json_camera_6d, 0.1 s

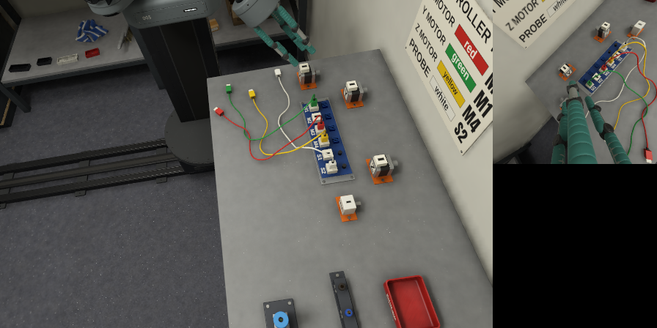R 139 -284 856, 69 51 51, -7 75 -65, 45. Camera 774, -11 -49 -86
{"arm": {"position": [0.139, -0.284, 0.856], "rotation": [0.716, -0.419, -0.558, -0.068, 0.753, -0.654], "gripper": 0.045}}

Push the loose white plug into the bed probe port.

{"arm": {"position": [0.124, -0.283, 0.854], "rotation": [0.657, -0.416, -0.629, 0.047, 0.855, -0.517], "gripper": 0.045}}
